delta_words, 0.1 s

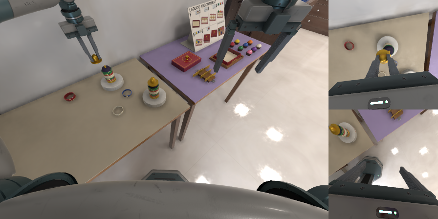R 242 251 335, 0 100 0, 100 0 -3, 128. L -363 370 578, 0 100 -1, 78 1 62, 27. Base. Camera 570, 0 83 56, 100 0 0

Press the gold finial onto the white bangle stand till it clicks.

R right 0 tipaway 0 L right 22 down 16 away 18 tipaway 1 close 13 B500500500
